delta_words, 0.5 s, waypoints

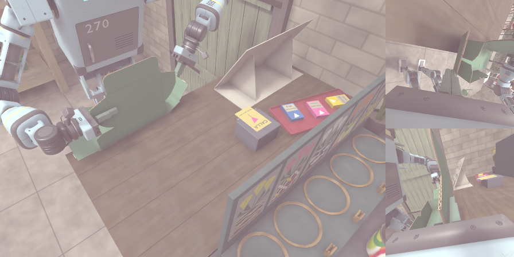R -272 587 640, 77 1 64, 64 1 -77, 2. L -75 657 929, -43 76 -49, -59 -64 -49, 0. Base. Camera 736, 0 73 69, 100 0 0

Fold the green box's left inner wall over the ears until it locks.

R down 7 away 2 tipaway 1 ccw 1 tipleft 1 close 2 L left 30 up 34 near 56 tipnear 6 ccw 7 tipright 5 open 66 B500500500
